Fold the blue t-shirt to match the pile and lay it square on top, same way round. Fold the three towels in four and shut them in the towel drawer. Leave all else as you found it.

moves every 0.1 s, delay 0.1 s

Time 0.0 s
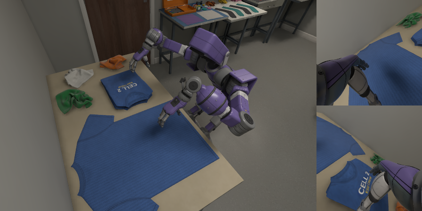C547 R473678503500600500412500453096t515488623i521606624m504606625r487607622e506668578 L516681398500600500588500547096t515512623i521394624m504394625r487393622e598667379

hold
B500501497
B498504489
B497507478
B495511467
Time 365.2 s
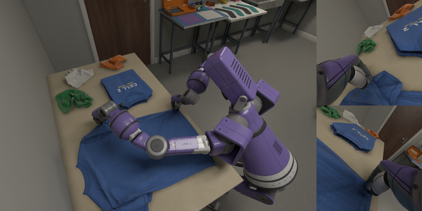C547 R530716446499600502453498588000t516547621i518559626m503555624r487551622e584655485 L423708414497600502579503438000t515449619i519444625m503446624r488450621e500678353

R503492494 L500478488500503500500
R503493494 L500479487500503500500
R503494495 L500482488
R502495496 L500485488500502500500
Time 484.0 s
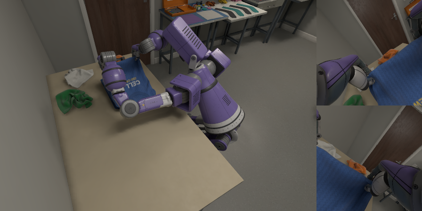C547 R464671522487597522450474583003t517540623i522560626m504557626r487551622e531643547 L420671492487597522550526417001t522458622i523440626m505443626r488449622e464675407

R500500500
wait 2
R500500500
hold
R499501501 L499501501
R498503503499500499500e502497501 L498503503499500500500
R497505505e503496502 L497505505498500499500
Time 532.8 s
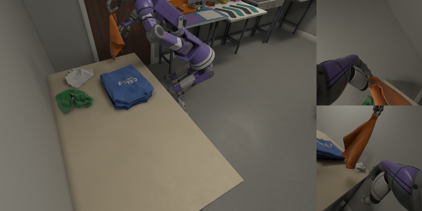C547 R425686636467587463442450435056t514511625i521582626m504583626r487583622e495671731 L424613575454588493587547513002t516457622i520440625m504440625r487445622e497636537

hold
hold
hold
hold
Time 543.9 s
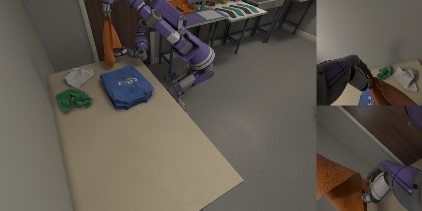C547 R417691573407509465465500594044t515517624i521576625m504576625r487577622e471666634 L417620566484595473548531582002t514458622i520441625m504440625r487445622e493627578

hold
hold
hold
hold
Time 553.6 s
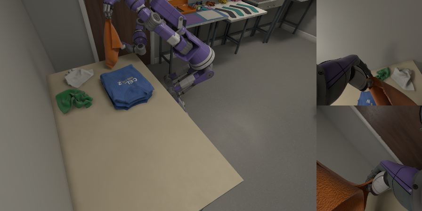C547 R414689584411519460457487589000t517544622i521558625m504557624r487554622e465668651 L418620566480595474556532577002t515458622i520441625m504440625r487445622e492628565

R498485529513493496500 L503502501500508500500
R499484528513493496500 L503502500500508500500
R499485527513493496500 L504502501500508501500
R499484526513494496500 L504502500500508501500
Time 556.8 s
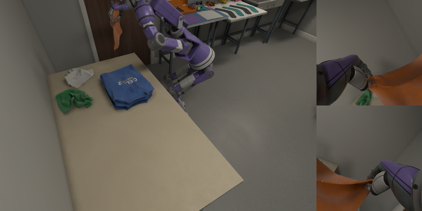C547 R417626637458591494410458488000t517545622i521558625m504556624r487554622e480639700 L427626568458591494590542512002t517458622i520441625m504440625r487445622e499644527

hold
hold
hold
hold
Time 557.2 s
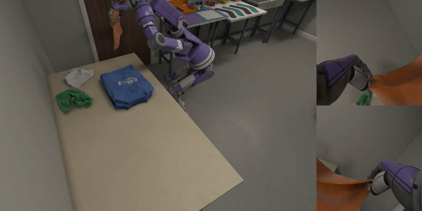C547 R417626637458590494410457488000t517545622i521558625m504556624r487554622e480639700 L427626568458591494590542512002t517458622i520441625m504440625r487445622e499644527

hold
B500501500
B500502501
L500500500 B500504501
B500507502
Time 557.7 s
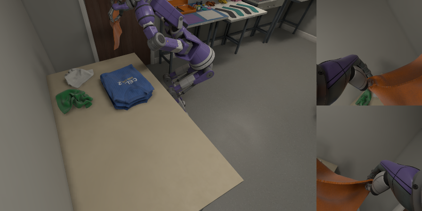C547 R417626637458590494410457488000t517545622i521558625m504556624r487554622e480639699 L427626568458591494590542512002t517458622i520441625m504440625r487445622e499644526

B499509502
B499510503
B499512503
B500514503
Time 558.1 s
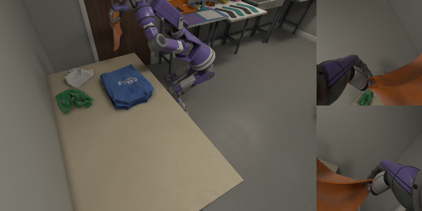C547 R418626633458590494410457487000t517545622i521558625m504556624r487554622e480639696 L428626564458591494590542513002t517458622i520441625m504440625r487445622e501644523

B500516504
B499517504
B499519505
Rm500497499 B499521505
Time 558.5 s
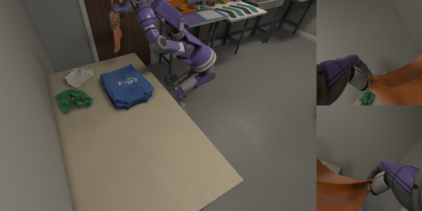C547 R419626626458590493411457487000t517545622i521558625m504556624r487554622e480639688 L429626557458591494590542514002t517458622i520441625m504440625r487445622e503644516

B499523506
B499524506
B499525506
B498527507
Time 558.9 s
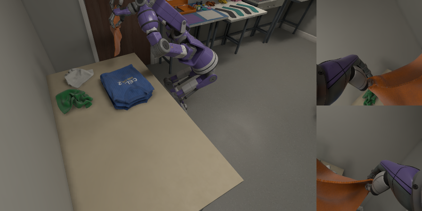C547 R420626614458590492411457485000t517545622i521558625m504556624r487554622e481639678 L432626544458591493589542515002t517458622i520441625m504440625r487445622e506644506

B498529507
B498531508
B499531508
B498532508
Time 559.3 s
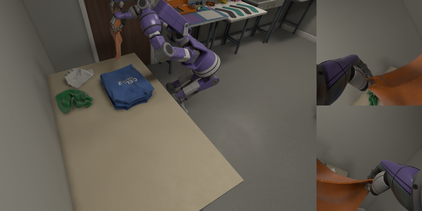C547 R423626601458590492411457483000t517545622i521558625m504556624r487554622e482639665 L436626532458591492589542517002t517458622i520441625m504440625r487445622e511644493

B498534509
B498535509
B498537509
B498538509
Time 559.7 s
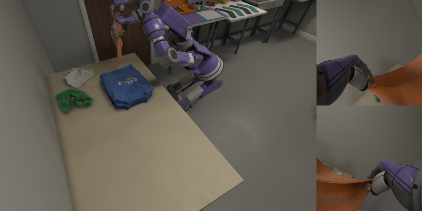C547 R426626582458590491412457481000t517545622i521558625m504556624r487554622e484639649 L442626513459591491589542519002t516458622i520441625m504440625r487445622e517644478

B498538510
L500500501 B498539510
B498540510
B498540510
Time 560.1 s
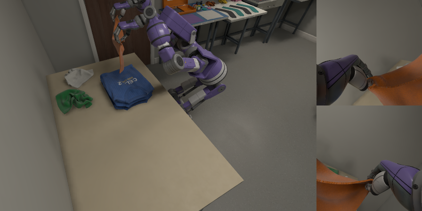C547 R431626563459590489412457479000t517545622i521558625m504556624r487554622e486639631 L448626494459591490588542522002t516458622i520441625m504440625r487445622e524644461

B498541511
B498542511
B498543511
B497543510
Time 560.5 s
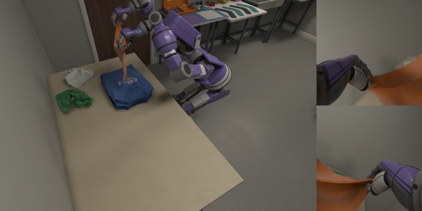C547 R435626544459590488413457476000t517545622i521558625m504556624r487554622e489639612 L454626477459591489587542524002t516458622i520441625m504440625r487445622e532644443

B497542510
B498542511
B498543511
B498543511
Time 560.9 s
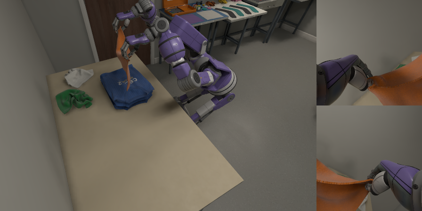C547 R442626521459590487414457473000t517545622i521558625m504556624r487554622e493639592 L463626453460591488586542527002t516458622i520441625m504440625r487445622e541644425

B497543511
B497544511
B498544511
B498544511
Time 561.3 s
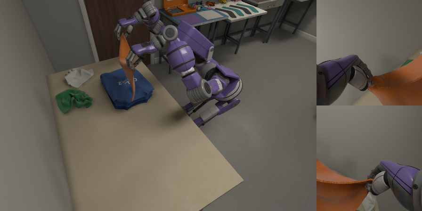C547 R449626499460590486414457471000t517545622i521558625m504556624r487554622e498639572 L472626432460591486586542530002t516458622i520441625m504440625r487445622e551644406

B498542511
B498542510
B498541510
B497541510
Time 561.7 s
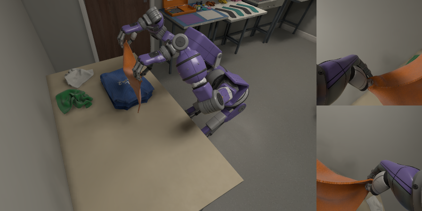C547 R456626478460590484415457468000t517545622i521558625m504556624r487554622e503639552 L481626412460591485585542532002t516458622i520441625m504440625r487445622e561644388

B497541511
B498540510
B498539510
B498538509
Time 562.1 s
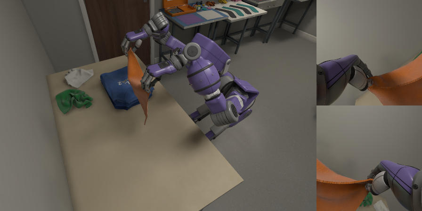C547 R464626458461590483416457465000t517545622i521558625m504556624r487554622e508639534 L491626393461591484584542535002t516458622i520441625m504440625r487445622e571644372

B498537509
B498536509
B498535509
B498534509
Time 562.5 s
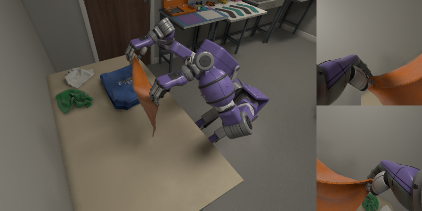C547 R471626440461590482417457463000t517545622i521558625m504556624r487554622e514639517 L500626376461591483583542537002t516458622i520441625m504440625r487445622e581644357

B499533508
B499531508
B499529508
B498528507
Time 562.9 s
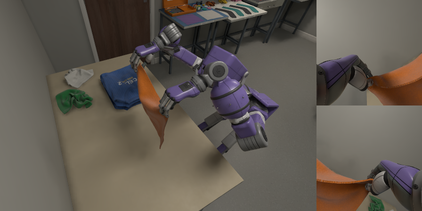C547 R478626424462590481418457461000t517545622i521558625m504556624r487554622e519639502 L508626361462591482582542539002t516458622i520441625m504440625r487445622e590644344

B498527507
B498526506
B499524506
B499522505
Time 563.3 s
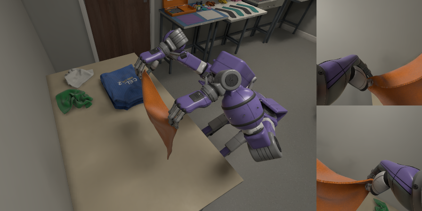C547 R484626411462590481419457460000t517545622i521558625m504556624r487554622e523639490 L516626349462591481581542541002t516458622i520441625m504440625r487445622e597644333

B499520505
B499519505
B499517505
B499515504
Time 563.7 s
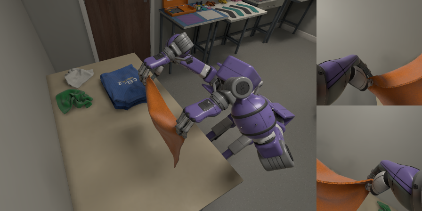C547 R489626402462590480420457459000t517545622i521558625m504556624r487554622e527639481 L522626339462591481580542542002t516458622i520441625m504440625r487445622e603644325

B500513503
B500511503
B500510503
B499508502
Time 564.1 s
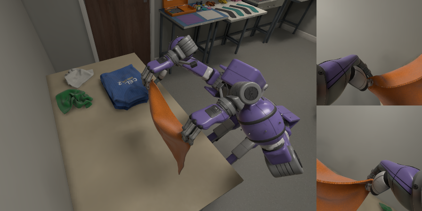C547 R492626396462590480420457458000t517545622i521558625m504556624r487554622e529639475 L525626334463591480580542543002t516458622i520441625m504440625r487445622e607644320

B499506501
B500504501
hold
hold
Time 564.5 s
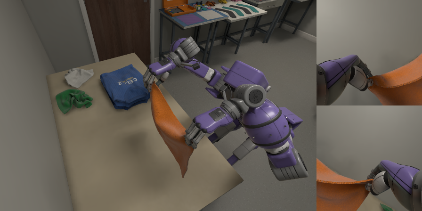C547 R494626392463590479420457457000t517545622i521558625m504556624r487554622e531639472 L527626330463591480580542543002t516458622i520441625m504440625r487445622e609644317

hold
hold
hold
hold
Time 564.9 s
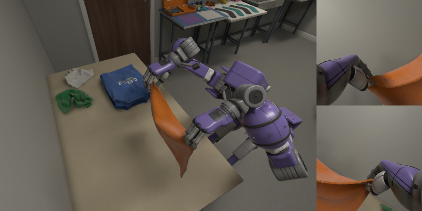C547 R494626392463590479420457457000t517545622i521558625m504556624r487554622e530639472 L527626330463591480580542543002t516458622i520441625m504440625r487445622e609644317

hold
hold
hold
hold
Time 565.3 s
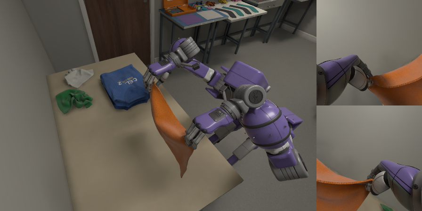C547 R494626392463590479420457457000t517545622i521558625m504556624r487554622e530639472 L527626330463591480580542543002t516458622i520441625m504440625r487445622e609644317

hold
hold
hold
hold
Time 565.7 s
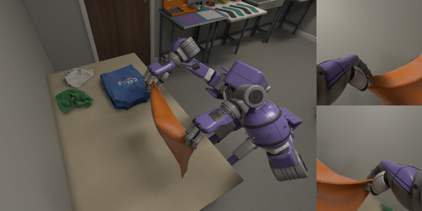C547 R494626392463590479420457457000t517545622i521558625m504556624r487554622e530639472 L527626330463591480580542543002t516458622i520441625m504440625r487445622e609644317

hold
hold
hold
hold
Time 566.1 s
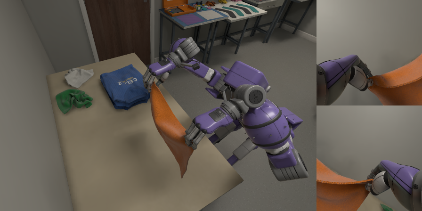C547 R494626392463590479420457457000t517545622i521558625m504556624r487554622e530639472 L527626330463591480580542543002t516458622i520441625m504440625r487445622e609644317

hold
R502503502 L502503501
R505505503501500499500e497506500 L505507502501500499500
R507509505501500498500e495510500 L509511503501500498500
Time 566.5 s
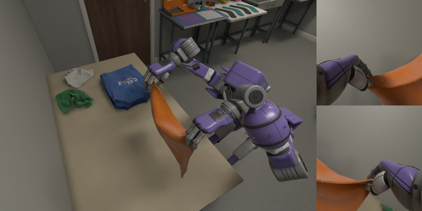C547 R494626392463590479420457457000t517545622i521558625m504556624r487554622e530639473 L528626330463591480580542543002t516458622i520441625m504440625r487445622e609644317

R509512506502500497500e495511502 L511515504501500497500
R511516509502500496500e497508508 L513520505502500496500
R513519511503500495500t500514494 L515523506503500496500
R514521511503500495500 L515525506503500495500
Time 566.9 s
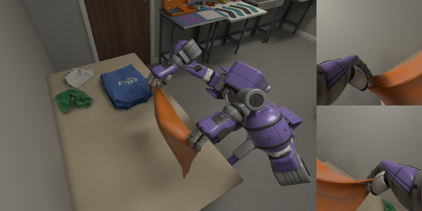C547 R499632395467592482419462456000t517545622i521558625m504556624r487554622e529643474 L533634332467593482581538544002t516458622i520441625m504440625r487445622e612647314

R513522510503500496500 L515526506502500495500
R512522508502500496500m500497499r500499500 L513526506502500495500
R512522508502500495500 L513527505503500495500
R511523507503500495500 L512527505503500495500
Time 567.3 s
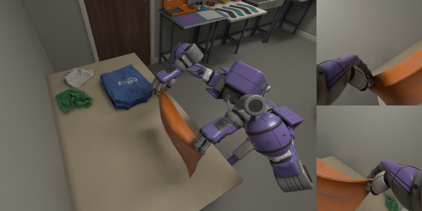C547 R503640399471594484417467455000t517545622i521558625m504556624r487554622e528646478 L538643335472595485583532545002t516458622i520441625m504440625r487445622e615652311

R510524507503500495500e500506510 L512528505502500495500
R510525506503500495500e501505511 L510528505502500496500
R509524506502500496500 L509528505502500496500e512506494
R509525505502500496500 L509529505502500496500e516502494
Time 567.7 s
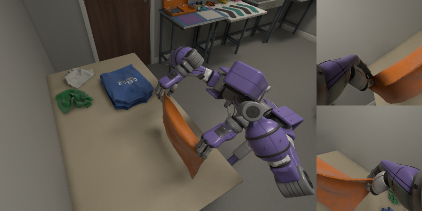C547 R509651402478597488415475454000t517545622i521558625m504556624r487553622e528649483 L544656337478597488585525546002t516458622i520441625m504440625r487445622e617657308

R508525504502500497500 L509528505502500497500e513506494
R508526504502500497500 L507530504502500497500e508511495
R505526503502500497500 L505529503502500497500e506512495
R500527500502500496500 L501529500502500497500e506514496
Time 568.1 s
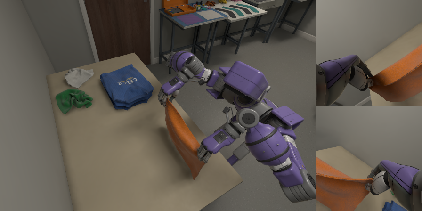C547 R512662404482598491414480454000t517545622i521558625m504556624r487553622e527653486 L547668339482598490586520547002t516458622i520441625m504440625r487445622e622660306

R493525496 L495527497502501497500e502512498
R485522492501500497500 L487525492502500497500
R479517489501500498500 L481519489501500498500
R477517487501500498500 L479517489501500498500
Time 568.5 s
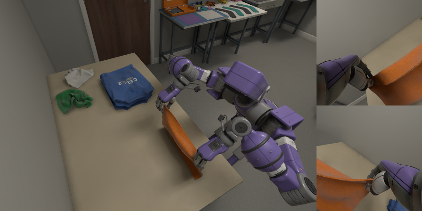C547 R509671402486599492413485453000t517545622i521558625m504556624r487553622e526658486 L544679337486599493587515547002t516458622i520441625m504440625r487445622e623665305

R477518487501500498500 L479517489501500498500
R477518488 L480517489501500498500
R477518488501500499500 L480517489
R478519488501500499500 L481516489500500499500
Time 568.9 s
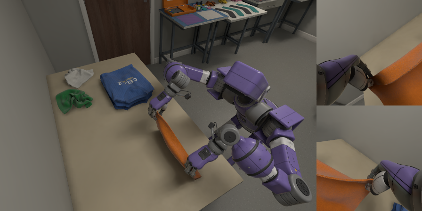C547 R499679397489599494413488453000t517545622i521558625m504556624r487553622e524662483 L536686333490599495587512547002t516458622i520441625m504440625r487445622e620669305

R478519488501500498500 L481516490501500499500
R478519488 L480516490501500498500
R478518488500500499500 L480516489
R478518489500500499500 L481515490500500499500i500512496
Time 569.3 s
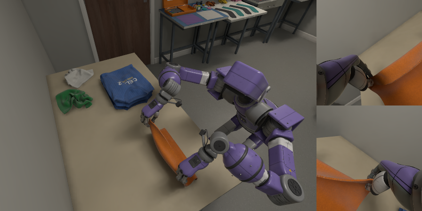C547 R490687392492600496412491453000t517545622i521558625m504556624r487553622e523665478 L528693329492600496588509547002t516458622i520441625m504440625r487445622e616672307

R478518488501500499500 L481514489501500499500
R478519488501500499500 L481515489501500499500m501507498
R478518487501500499500 L481515489501500499500r500501500
R478519488501500499500 L481514490501500499500t501484494
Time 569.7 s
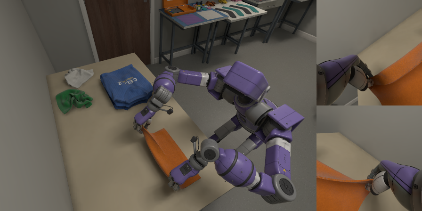C547 R481694387494600497412493453000t517545622i521558625m504556624r487553622e522668472 L520699324494600497588507547002t516459623i521442625m504441625r487445622e611675308

R478518488500500499500 L481514490501500498500m500507497
R478518488500500499500 L481514490r500501500
R477518488500500498500 L481513490500500499500i499513495
R477517488501500498500 L480512489501500499500t501483493r500502500
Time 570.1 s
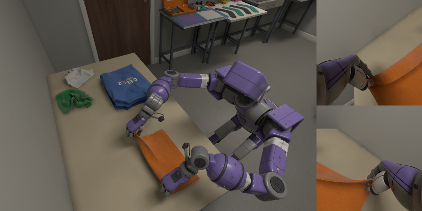C547 R472702382496600498412496453000t517545622i521558625m504556624r487553622e521671465 L512705320497600498588504547002t516458623i521442625m504441626r487446622e606677311

R477516488 L480512489501500498500
R480515489501500499500 L482511490
R483513491501500499500 L485509492500500499500
R488508493 L489506494500500499500
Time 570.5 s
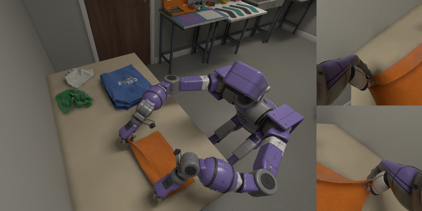C547 R463708378500600500412499452000t517545622i521558625m504556624r487553622e521674456 L504709316499600500588501547002t516458623i521442625m504441626r487447622e600679315

R491506495500500500500 L492504496
L496502498500500500500
R498501499
hold
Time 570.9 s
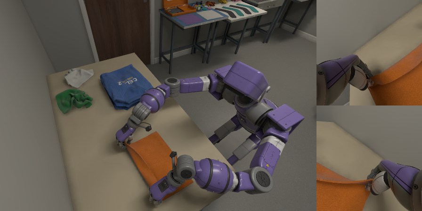C547 R460710376500600500412500452000t517545622i521558625m504556624r487553622e522674450 L502711315500600500588500547002t516458623i521442625m504441626r487447622e597679318

hold
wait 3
R501497501499500501500 L501498500499499501500
R502494501499500502500 L502495500499499503500
R504490502498499504500 L503493501498499505500
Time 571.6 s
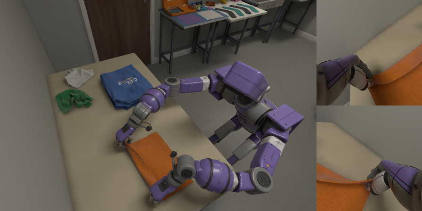C547 R460710376499600499412499452000t517545622i521558625m504556624r487553622e522674451 L502710314499600499588501548002t516458623i521442625m504441626r487447622e597679317

R506487502497499506500 L504492501497499506500
R509484504496499507500 L507490503496499507500e513499491
R511484505495499508500 L509489504495498509500e517498489
R513485507495499509500 L511490505494498510500
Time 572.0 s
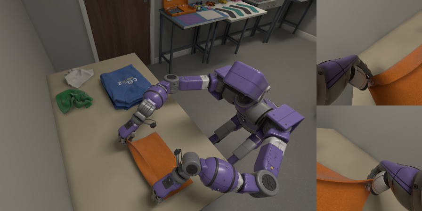C547 R463704377490599495413489452000t517545622i521558625m504556624r487553622e521673457 L504707315490599495587511549002t516458623i521442625m504441626r487447622e601679314

R515488508495499509500 L512493506494498509500
R516490509495501509500 L513494507495498509500
R518492509495503509500 L515495508495498509500
R519494510495504508500 L517496509495498508500
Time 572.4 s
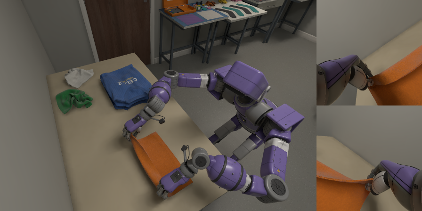C547 R468699380476596487416473453000t517545622i521558625m504556624r487553622e521674468 L508703317476596486582528550002t516458623i521441625m504441626r487447622e608680310

R520495511495503508500 L517498509495498508500
R520498512495503508500 L517500509496499507500
R520501512496502508500 L516501509497499506500
R520504511497502506500 L515503509497499504500
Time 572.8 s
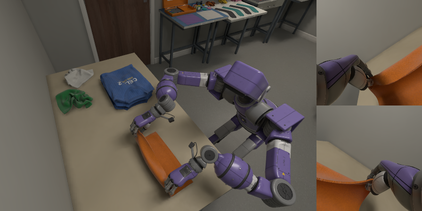C547 R476697385464592482418460460000t517545622i521558625m504556624r487553622e522676477 L515702321466592479577540549002t516458623i521441626m504440626r487447622e615683307

R519508510498501505500 L514506509498499502500
R518511510498501505500 L513508508499499502500m500508496e509503497
R517513510498500505500 L513509507499499502500e508502498
R517514510498500504500 L512510507
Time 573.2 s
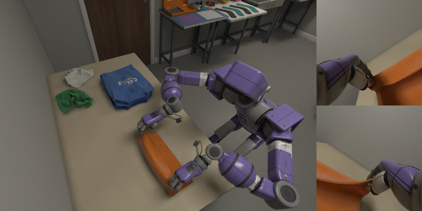C547 R484700389456588479421452463000t517545622i521558625m504556624r487553622e523679483 L520705324462590476575544549002t516458623i521441626m504440626r487447622e619685306

R516515509498500504500 L512511507
R515516508 L510511505501500498500
R514517506499500502500e502503507 L509511505
R513515503e499479503 L507510504501500497500
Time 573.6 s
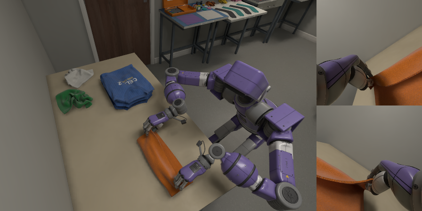C547 R489705392452585477423447464000t517545622i521558625m504556624r487553622e525683488 L525708326463590476575544550002t516458623i521441626m504440626r487447622e622687305

R509513504e499458499 L505508503
R506510504e500449494 L504506502501500498500
R502508505e502453493 L503505501e501500500
R500505504e501470494
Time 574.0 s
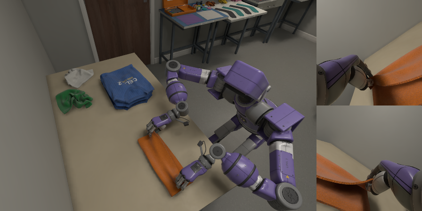C547 R493711393451584476424445464000t517545622i521558625m504556624r487553622e525670488 L527712328465591477576542550002t516458623i521441626m504440626r487447622e623687305

L500501500
hold
hold
hold
hold
